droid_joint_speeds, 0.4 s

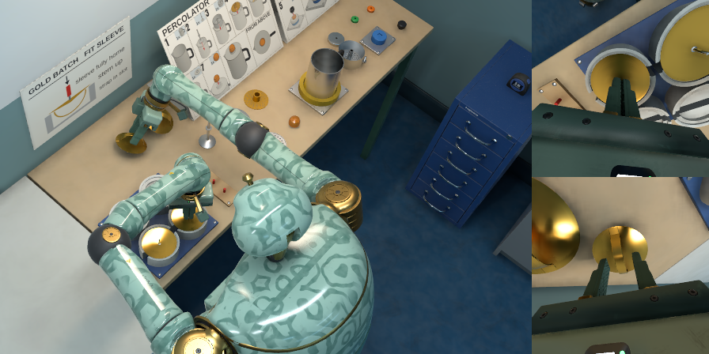R joints 82 13 -37 29 99 -99 -11, 711 -187 845, 13 50 -86, -73 64 26, 36. L joints 103 -6 -100 86 120 -96 81, 427 -102 856, 0 0 -100, 64 77 0, 2. Torso joints 237. Base. Camera -170 637 2559, 26 -48 -84, -76 -64 13

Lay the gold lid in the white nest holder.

[0.00, 0.00, 0.00, 0.00, 0.00, 0.00, 0.01, 1.00, 0.00, 0.00, 0.00, 0.00, 0.00, 0.00, 0.00, 0.78, 0.000, 0.000, 0.000, 0.000]
